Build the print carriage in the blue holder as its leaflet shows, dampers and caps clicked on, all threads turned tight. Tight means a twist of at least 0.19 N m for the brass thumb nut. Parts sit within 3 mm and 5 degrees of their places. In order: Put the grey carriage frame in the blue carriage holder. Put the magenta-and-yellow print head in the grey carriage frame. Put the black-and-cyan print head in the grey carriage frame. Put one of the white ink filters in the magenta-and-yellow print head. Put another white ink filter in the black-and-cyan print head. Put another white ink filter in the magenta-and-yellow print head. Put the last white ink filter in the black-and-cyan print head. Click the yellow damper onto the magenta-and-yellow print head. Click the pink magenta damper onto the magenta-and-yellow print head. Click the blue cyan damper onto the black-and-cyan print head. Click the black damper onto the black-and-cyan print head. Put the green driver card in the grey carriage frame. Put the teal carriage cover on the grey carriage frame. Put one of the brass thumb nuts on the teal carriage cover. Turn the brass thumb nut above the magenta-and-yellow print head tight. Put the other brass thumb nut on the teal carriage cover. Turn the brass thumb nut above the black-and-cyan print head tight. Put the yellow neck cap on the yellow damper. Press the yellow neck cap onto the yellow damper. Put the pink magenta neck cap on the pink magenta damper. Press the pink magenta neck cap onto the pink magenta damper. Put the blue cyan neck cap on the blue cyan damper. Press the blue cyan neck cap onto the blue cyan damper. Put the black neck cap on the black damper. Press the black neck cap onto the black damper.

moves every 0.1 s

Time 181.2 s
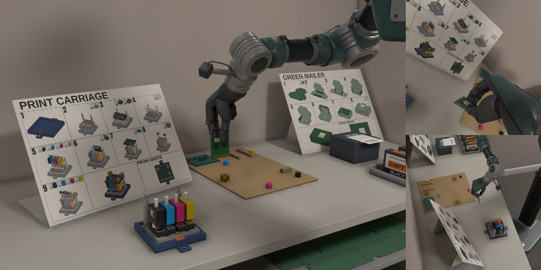C515 R510564492505600497450505586003t515537624i524555625m507555625r490538559l479540553e592512514

R464486460e449518481
R464486460500501500500e449516478
R464488460e449513475
R464493459
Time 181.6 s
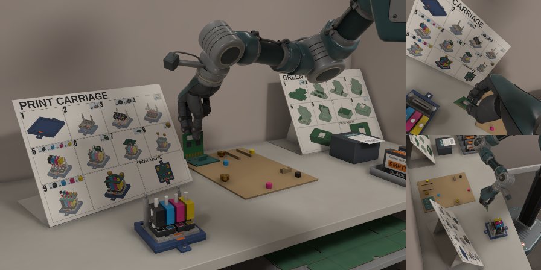C515 R494558476505600497450505587003t515537624i524555625m507555625r490538559l479540553e570519505

R466502461501500499500
R472520468501501499500
R479537476
R489545486e495512482
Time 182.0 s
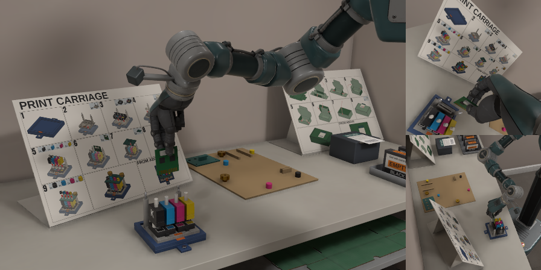C515 R481566463507600498451505587003t515537624i524555625m507555625r490538559l479540553e556525493

R495543492e500509488
R499537497
R500529498500500500500
R500520499
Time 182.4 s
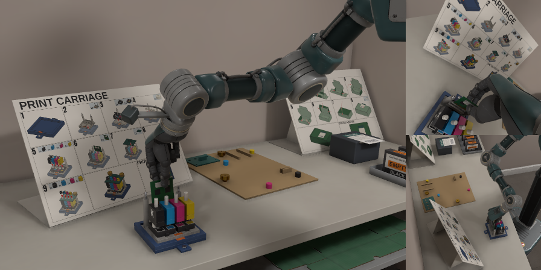C515 R479582461507600498451505587003t515537624i524555625m507555625r490538559l479540553e557528488

R500512499
hold
hold
hold
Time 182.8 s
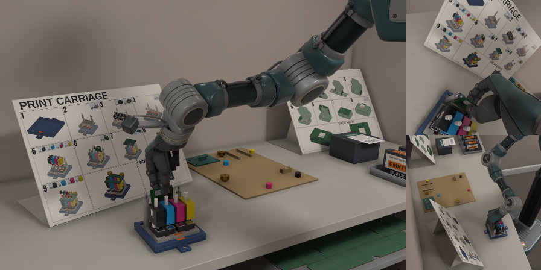C515 R479585461507600498451505587003t515537624i524555625m507555625r490538559l479540553e557529487

R501501498502500501500
R501502497504500502500
R502502497505500503500
R502502497505499503500
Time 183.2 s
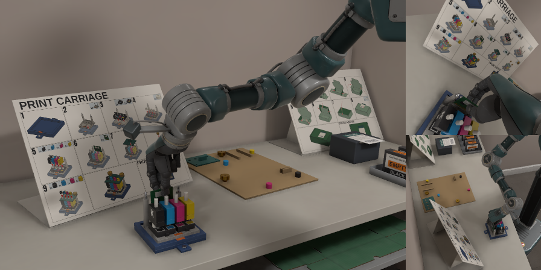C515 R480586460504600503451499587003t515537624i524555625m507555625r490538559l479540553e557530487

hold
hold
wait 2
R501500499501500500500
hold
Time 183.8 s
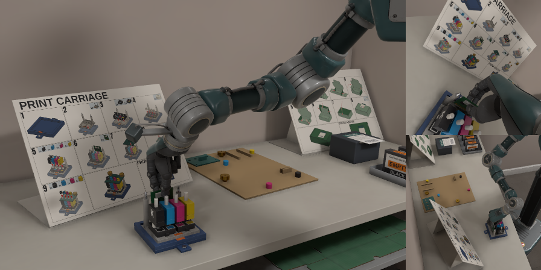C515 R480586460503600505450497587003t515537624i524555625m507555625r490538559l479540553e557530486

R501500499
hold
hold
R500500499500501499500
R500501499
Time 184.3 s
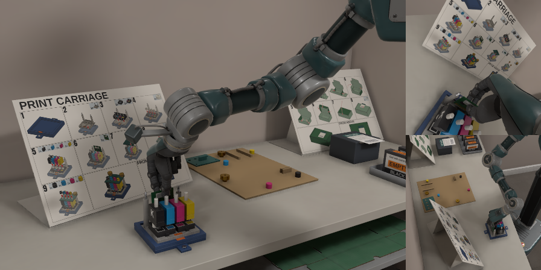C515 R480586461504600506451497587003t515537624i524555625m507555625r490538559l479540553e557530486

R500501499
R500502499500500499500
R500502499
R500502498
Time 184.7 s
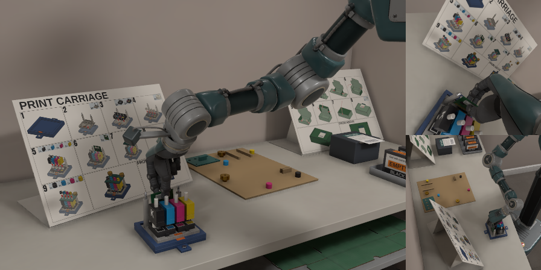C515 R480587461505600505451498587003t515537624i524555625m507555625r490538559l479540553e557530486

R499501498
R499500497
R500500498500500502500
R501502499499500503500
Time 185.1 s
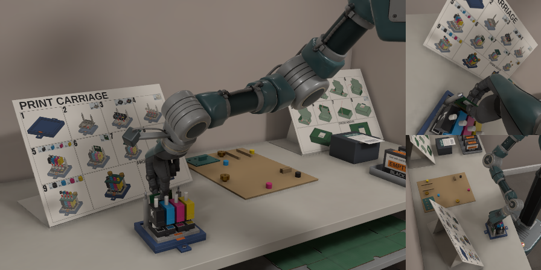C515 R479588460504600505451497587003t515537624i524555625m507555625r490538559l479540553e557530485

R502502500
R502501500499500501500
R501501499
hold
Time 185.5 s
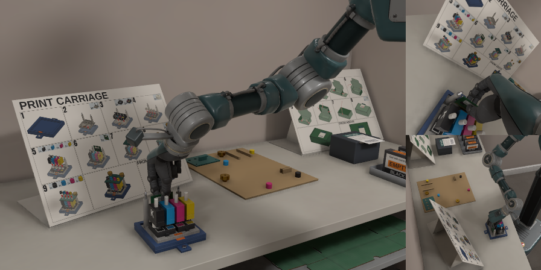C515 R480589460502600504451498587003t515537624i524555625m507555625r490538559l479540553e558531486

hold
hold
R501502500499500501500
R502505502497500501500
